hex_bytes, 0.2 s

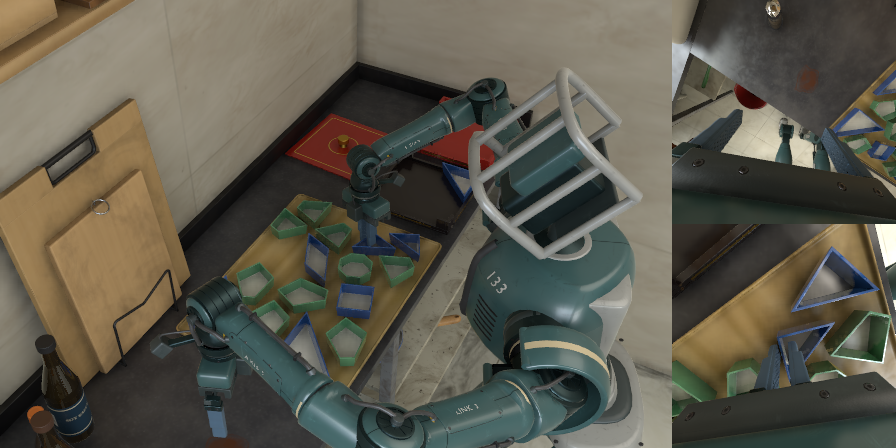R 70 1269 1378, 6 100 -7, 65 -9 -75, 13. L -168 1030 758, 0 100 0, 12 0 99, 110. Base. Camera 1301, 0 66 75, 100 0 0

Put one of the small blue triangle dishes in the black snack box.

8007FB844800800800E11800800800800800800000800800800
